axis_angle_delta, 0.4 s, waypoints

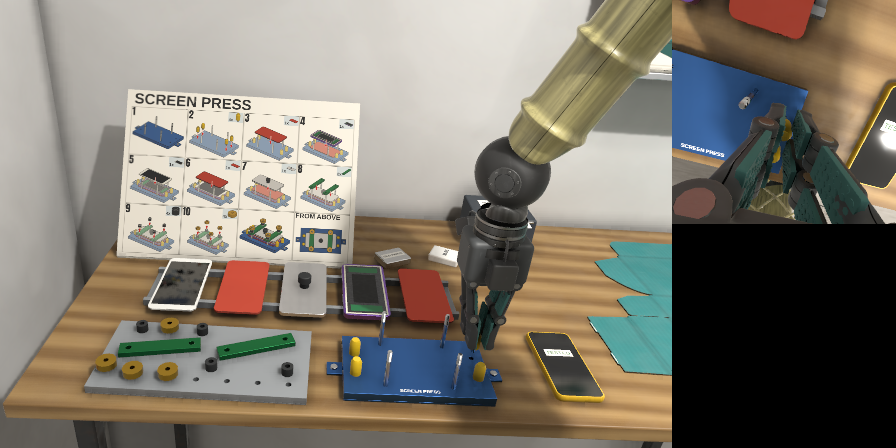R 599 -257 67, -1 0 -100, -48 -88 0, 10. Base. Camera 172 249 533, 76 -47 -46, -49 -87 7

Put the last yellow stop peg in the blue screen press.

position: 0.0 0.0 -0.4; rotation: 0.04 -0.16 -0.99 0.5; gripper: 0.7
base: 0.0 0.0 0.0
